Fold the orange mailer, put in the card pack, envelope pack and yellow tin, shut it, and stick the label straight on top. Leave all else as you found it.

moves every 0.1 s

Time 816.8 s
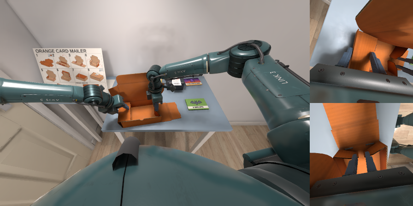C548 R499620342501600493520493402022e565540324 L455620339523589539593468518050e389533281 E489549

R502505498500500499500 L500509505506497509495
R502505498500500500500 L499511505506497510500
R501505499501500500500 L498512504506498510500
R501505499 L496512504506498510500
R501504499 L495513504505498511490
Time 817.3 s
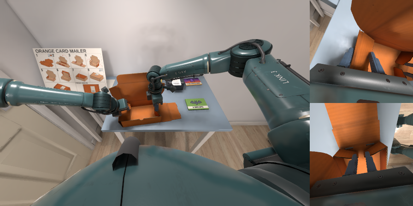C548 R499620342501600495520495402023e566540324 L455622341509587549596480517046e393535286 E489549

L493515504507497514500
L490515504509497516489
L489512504510498514500
L487513504509498511490
L486513503505497507490
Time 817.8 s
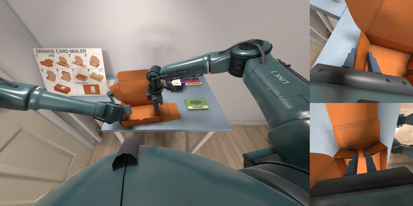C548 R499620342501600495520495402022e565540324 L455625342492576565599497516031e399540291 E489549

L486513502501496504490
L486513502499496504490
L486511502499496504490
L488510502499496504490
L491507502499497503490
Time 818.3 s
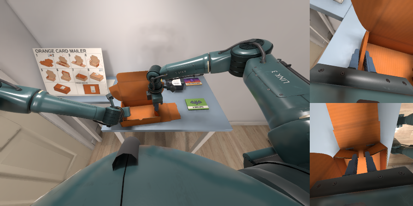C548 R499620342501600495520495402022e566539324 L452627342490575566598498517015e399542290 E489549

L497502501500499502485
hold
L497501501
hold
L496502502499496501497
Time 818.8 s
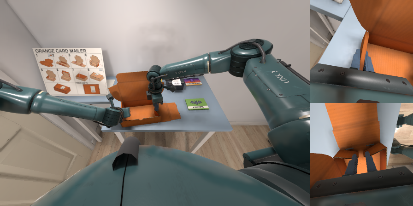C548 R499620342501600495520495402023e566539324 L452628342490574566599499516009e399542290 E489549

L496505502
L496510502
L496513502499497502506
L495516502
L495516501499497502506
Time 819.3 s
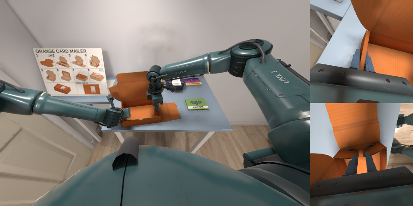C548 R499620342501600495520495402023e566540324 L452630343490574567599499516010e399543290 E489549

L494517500
L494517500
L494517500
hold
hold
